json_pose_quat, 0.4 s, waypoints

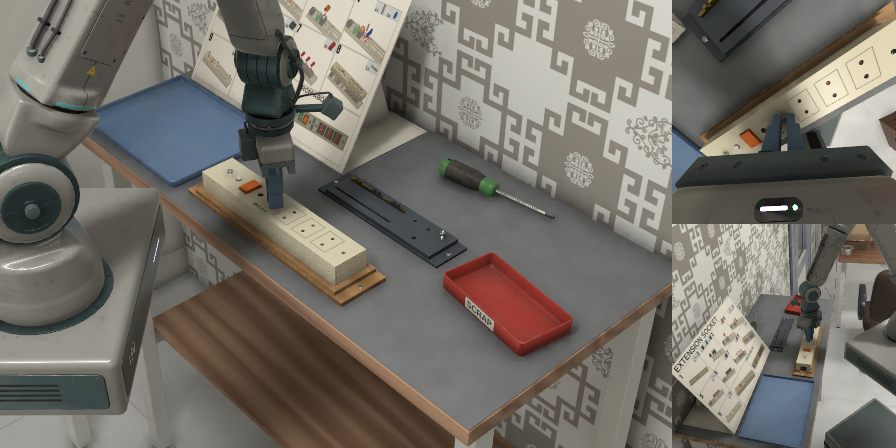R 324 267 63, 0 -1 -100, 21 -98 1, 7. Base. Camera 434 -976 951, -1 80 -60, 100 1 -1
{"arm": {"position": [0.324, 0.267, 0.063], "rotation": [0.004, 0.994, 0.107, -0.001], "gripper": 0.007}, "base": [0.000, 0.000, 0.000]}

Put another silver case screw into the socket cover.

{"arm": {"position": [0.323, 0.269, 0.061], "rotation": [0.001, 0.933, -0.360, 0.001], "gripper": 0.000}}
